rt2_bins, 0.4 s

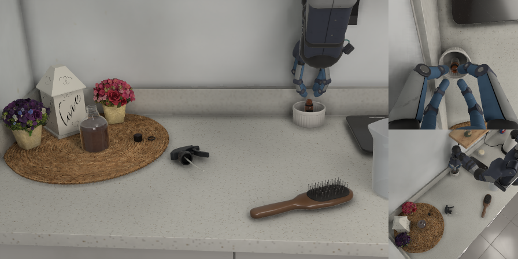R -22 -509 97, 0 -6 -100, 71 70 -4, 30, tips 0 -23 146, 23 0 146, 0 23 147, -23 0 146. Base. Camera 129 890 609, 11 -90 -41, -99 -11 -4

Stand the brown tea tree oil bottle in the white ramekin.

0 128 128 154 101 129 128 205 128 128 128 128 128 128 128 128 128 128 128 128 128 128 128
